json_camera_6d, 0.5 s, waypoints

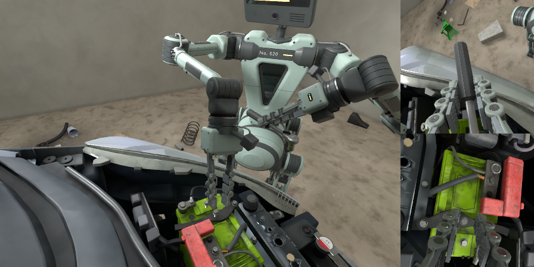R 44 147 493, -3 99 14, -92 3 -40, 22. L 184 -31 583, -62 31 72, 78 9 62, 19. Camera 1265, 1 -82 -57
{"right": {"position": [0.044, 0.147, 0.493], "rotation": [0.401, 0.145, -0.905, -0.916, 0.030, -0.401], "gripper": 0.022}, "left": {"position": [0.184, -0.031, 0.583], "rotation": [-0.128, -0.946, 0.299, 0.777, 0.092, 0.622], "gripper": 0.019}}

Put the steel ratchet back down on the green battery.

{"right": {"position": [0.053, 0.045, 0.513], "rotation": [0.356, 0.196, -0.914, -0.903, 0.323, -0.283], "gripper": 0.034}, "left": {"position": [0.185, -0.032, 0.583], "rotation": [-0.128, -0.945, 0.301, 0.777, 0.093, 0.622], "gripper": 0.000}}
